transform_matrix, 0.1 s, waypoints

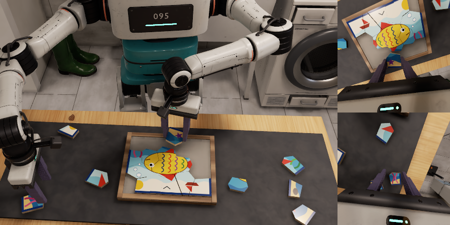R 599 -359 69, 0 1 -100, 100 -3 0, 58. L 454 18 76, 0 1 -100, -34 -94 0, 49. Base. Camera 1073 -55 916, -64 6 -76, 9 100 0
right matrix: 0.034 0.999 -0.004 0.599 0.999 -0.034 0.007 -0.359 0.007 -0.005 -1.000 0.069; gripper: 0.058
left matrix: 0.940 -0.340 -0.003 0.454 -0.340 -0.940 0.006 0.018 -0.005 -0.004 -1.000 0.076; gripper: 0.049
base: 0.000 0.000 0.000

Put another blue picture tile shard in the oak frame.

right matrix: -0.176 0.984 0.006 0.612 0.984 0.176 -0.002 -0.410 -0.003 0.005 -1.000 0.055
left matrix: 0.999 -0.044 0.000 0.449 -0.044 -0.999 0.003 -0.044 0.000 -0.003 -1.000 0.064; gripper: 0.040
